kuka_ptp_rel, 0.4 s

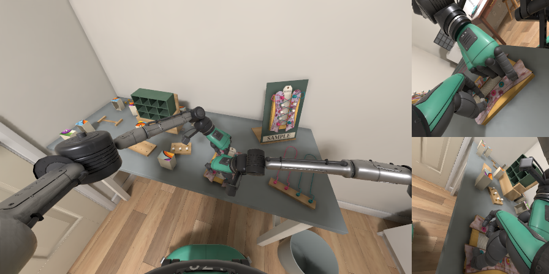R joints 72 51 -101 118 41 -40 32, 394 -51 13, 3 -2 -100, 60 80 1, 35, tips 15 12 111, 15 81 112, 7 43 75, -10 40 66, -21 39 59. L joints 71 12 -83 58 111 -64 -95, 499 -72 33, 14 -18 -97, 56 83 -7, 1, tips 16 -35 124, 16 -57 125, 6 -45 63, -10 -43 56, -22 -42 51. Torso joints 282. Base. Head 0 41. Camera 119 1 538, 69 0 -72, 0 -100 0

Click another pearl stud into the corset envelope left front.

R: PTP_REL {A1 -0.02, A2 0.00, A3 0.01, A4 0.06, A5 -0.07, A6 -0.06, A7 0.06}
R: GRIP(33.7)
L: PTP_REL {A1 0.21, A2 0.22, A3 0.14, A4 0.36, A5 -0.03, A6 -0.19, A7 0.27}
L: GRIP(0.0)
